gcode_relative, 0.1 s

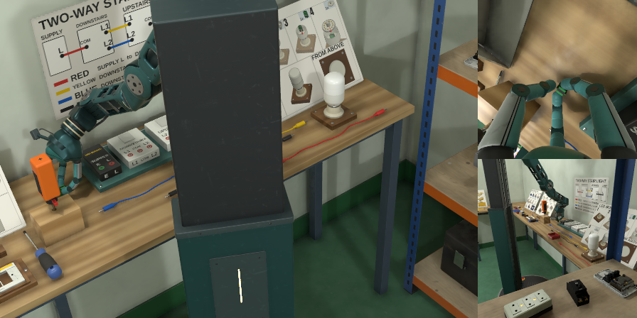R 307 406 34, -16 30 -94, 45 -82 -34, 13, tips 0 -12 152, 14 8 152, -14 8 152. Base. Camera -1246 89 1240, 79 -8 -61, -14 -99 -6

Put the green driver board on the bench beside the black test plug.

G91 G1 X0.0 Y0.0 Z4.8 A0.0 B0.0 C0.0 S10.3
